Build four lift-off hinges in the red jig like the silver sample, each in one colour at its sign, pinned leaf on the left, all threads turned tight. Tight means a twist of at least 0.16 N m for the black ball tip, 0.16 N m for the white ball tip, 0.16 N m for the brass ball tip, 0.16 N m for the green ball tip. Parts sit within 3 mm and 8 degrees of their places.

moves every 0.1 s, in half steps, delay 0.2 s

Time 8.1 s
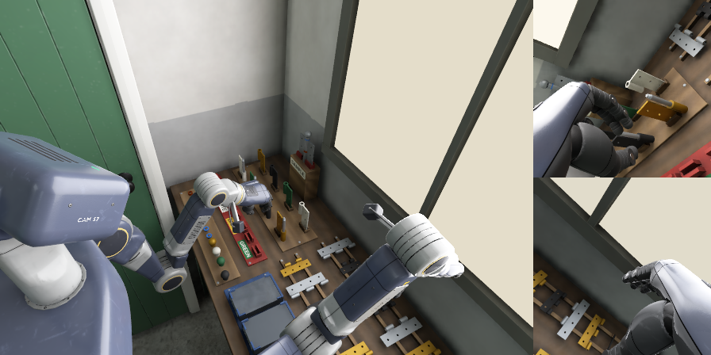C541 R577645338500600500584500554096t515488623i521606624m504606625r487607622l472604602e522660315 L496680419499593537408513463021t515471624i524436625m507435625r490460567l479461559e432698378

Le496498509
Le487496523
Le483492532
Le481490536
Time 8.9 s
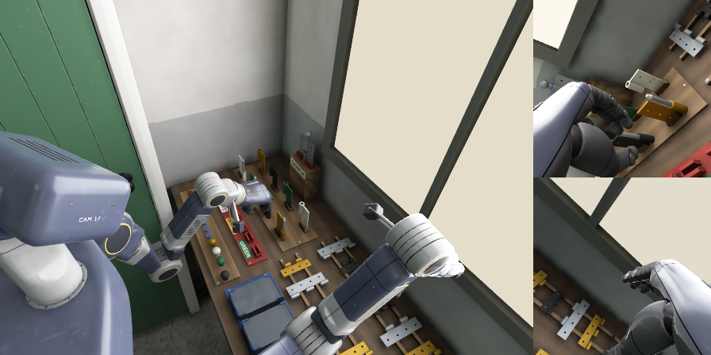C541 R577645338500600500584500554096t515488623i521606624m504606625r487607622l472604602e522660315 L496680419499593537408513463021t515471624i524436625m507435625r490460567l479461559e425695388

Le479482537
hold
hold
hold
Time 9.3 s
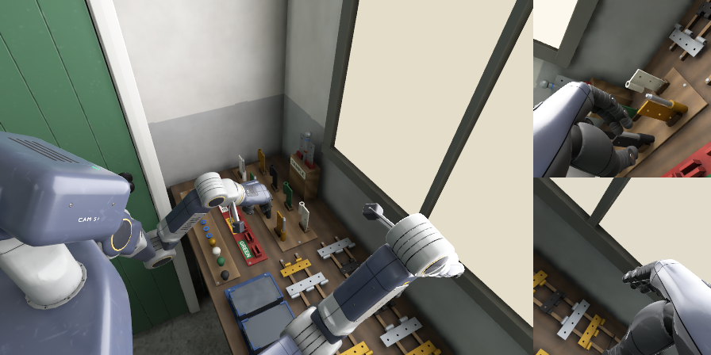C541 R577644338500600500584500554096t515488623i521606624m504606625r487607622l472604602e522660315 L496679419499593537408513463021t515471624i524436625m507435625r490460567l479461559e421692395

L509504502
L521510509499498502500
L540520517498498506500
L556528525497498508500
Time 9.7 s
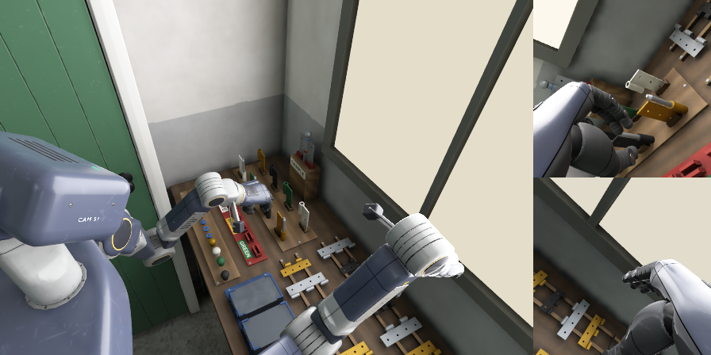C541 R577644338500600500584500554096t515488623i521606624m504606625r487607622l472604602e522660315 L497680419499593536408513463021t515471624i524436625m507435625r490460567l479461559e422691395

L564532528497496508500
L561532529497496508500e535474527
L546524519498498506500
L527512511
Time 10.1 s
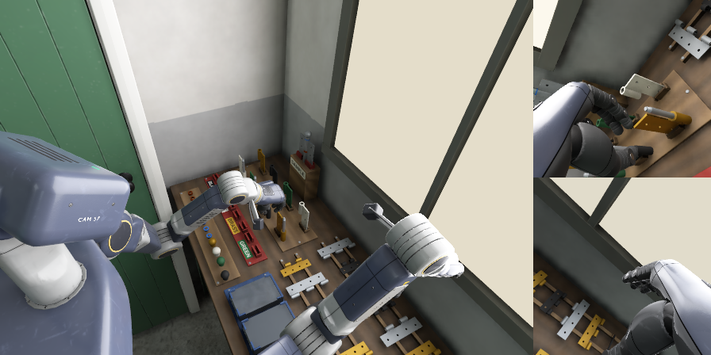C541 R577645338500600500584500554096t515488623i521606624m504606625r487607622l472604602e522660315 L511688426491594533409505460021t515471624i524436625m507435625r490460567l479461559e429687401

L512504504
hold
hold
hold
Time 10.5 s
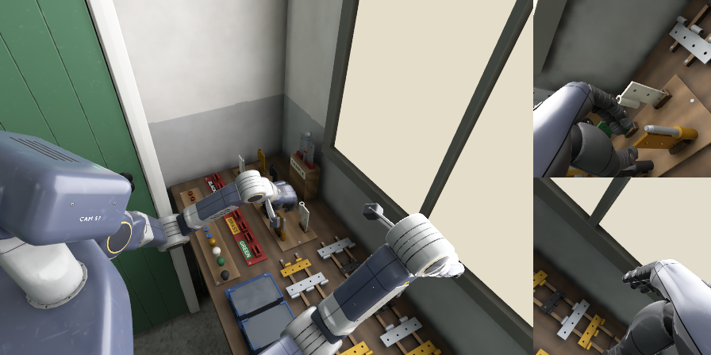C541 R577645338500600500584500554096t515488623i521606624m504606625r487607622l472604602e522660315 L515690428490594533409504460021t515471624i524436625m507435625r490460567l479461559e432685402

L497508500
L497520500
L496532499
L497540498
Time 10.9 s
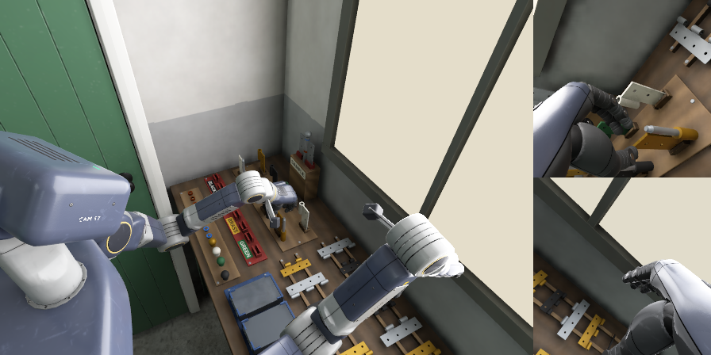C541 R577645338500600500584500554096t515488623i521606624m504606625r487607622l472604602e522660315 L515691428490594533409504460021t515471624i524436625m507435625r490460567l479461559e431686401

L498538499
L498526499
L498512499r500500499
hold
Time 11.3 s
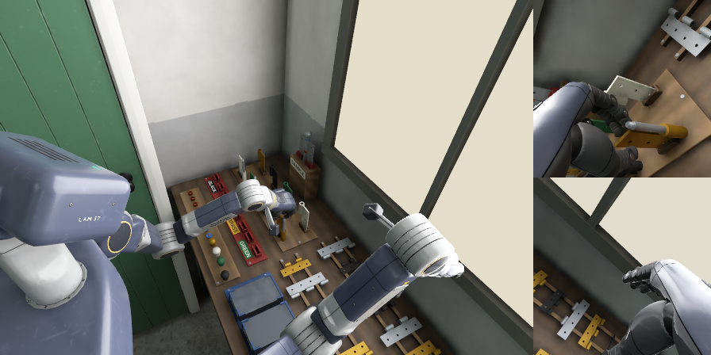C541 R577645338500600500584500554096t515488623i521606624m504606625r487607622l472604602e522660315 L514700428490594533409504460021t515471624i524436625m507435625r490460567l479461559e428690397

hold
Lt500496500i500503500m500504500
Lt500495500i500504500m500505500
Li500504500m500505500
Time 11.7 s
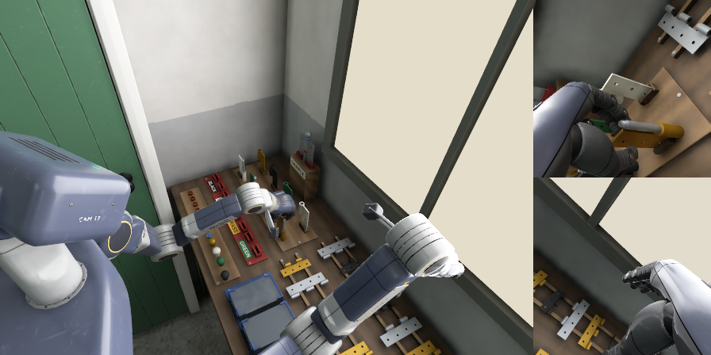C541 R577645338500600500584500554096t515488623i521606624m504606625r487607622l472604602e522660315 L514700428490594533409504460017t515469624i524437625m507437625r490460566l479461559e427690396

Lt500496500i500504500m500505500
Lt500496500i500504500m500505500
Lt500496500i500504500m500505500
Lt500496500i500504500m500506500
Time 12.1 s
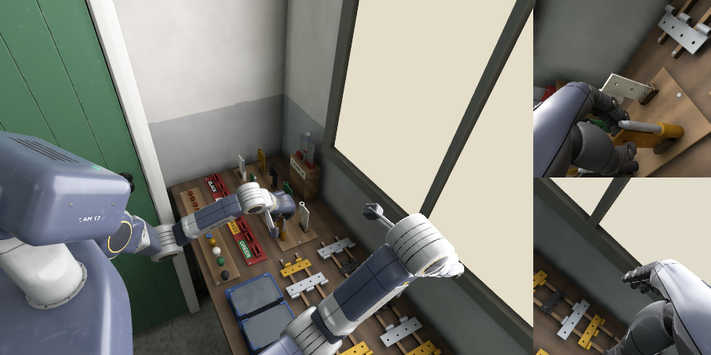C541 R577645338500600500584500554096t515488623i521606624m504606625r487607622l472604602e522660315 L515700428490594533409504460006t515464624i524442625m507444626r490460566l479461559e427690396

Lt500496500i500504500m500505500
Lt499500500i500505500m500501499
Lt500498499i500501500m499503499
Lt501490496i499502498m499506497r500499499l500500499
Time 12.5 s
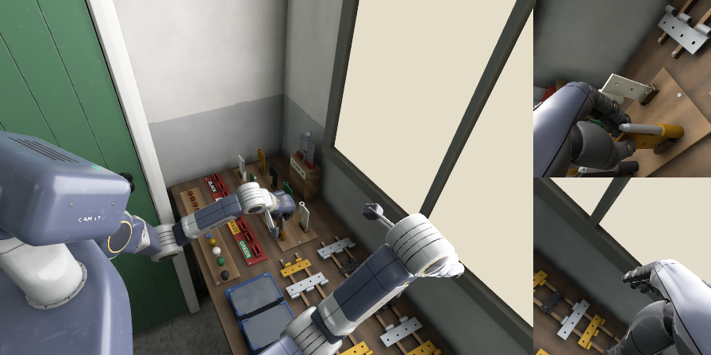C541 R577645338500600500584500554096t515488623i521606624m504606625r487607622l472604602e522660315 L515700428490594533409504460002t515463625i524447626m507447626r490460566l479461559e428690396

Lt502482493i498505497m499509496r500500497l500500497
Lt502479492i498508497m499510495
Li498508497m499511494r500500497l501500497
Lr500500497
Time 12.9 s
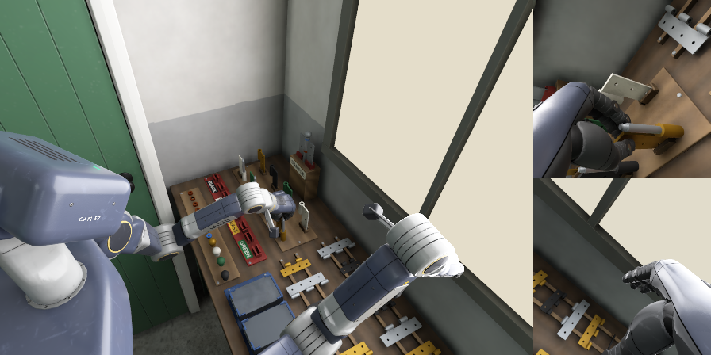C541 R577645338500600500584500554096t515488623i521606624m504606625r487607622l472604602e522660315 L515700428490594533409504460000t515461624i523447625m506447626r490460563l479461557e427690396

Lr500500497l501499498
Lr500500497l500500498
L500496497
L500482497r500499497l500500498
L498466499
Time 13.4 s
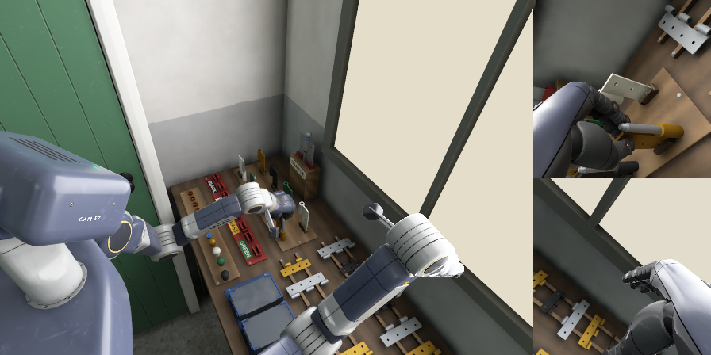C541 R577645338500600500584500554096t515488623i521606624m504606625r487607622l472604602e522660315 L515700428490594533408504460000t515461624i523447625m506447626r490460559l479461554e428690396

L497450498500500500500
L494442498r499499499l500499499
L480444503
L462456511e490488520
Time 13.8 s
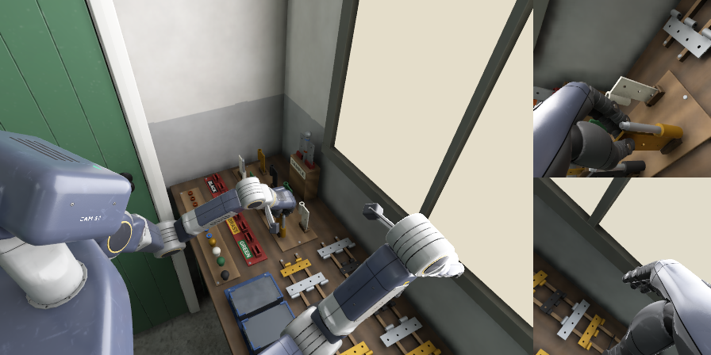C541 R577645338500600500584500554096t515488623i521606624m504606625r487607622l472604602e522660315 L514691428490594533409504460000t515461624i523446625m506448625r490459557l479460552e431687400

L434478528t501481493m499510495r500499499l500499499
L413498542
L409512554
L413518562
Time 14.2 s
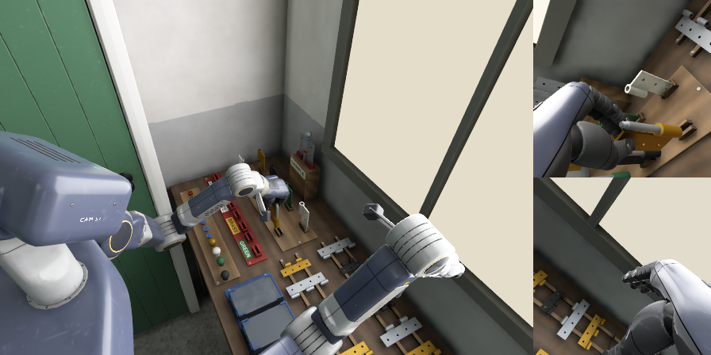C541 R577645338500600500584500554096t515488623i521606624m504606625r487607622l472604602e522660315 L501686434490594533408504460000t515461624i523446625m506448626r490458556l478459551e423688401

L415520556500498500500
L417516543
R500500497 L435510526e467510477
L456504512
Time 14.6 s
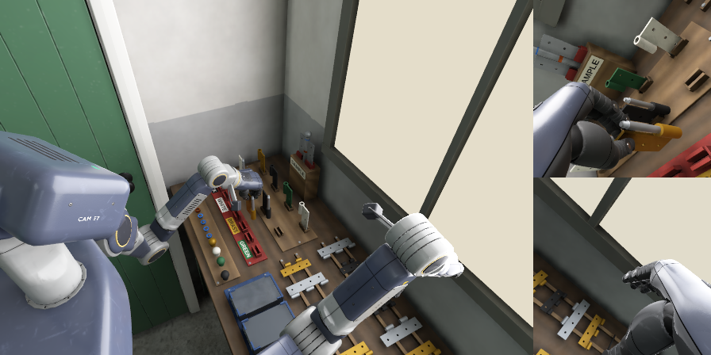C541 R577644338500600500584500554096t515488623i521606624m504606625r487607622l472604602e522660315 L485690445490594533409505459000t515460624i523446625m506448626r490458556l478458551e412693393

L478500503
hold
hold
hold
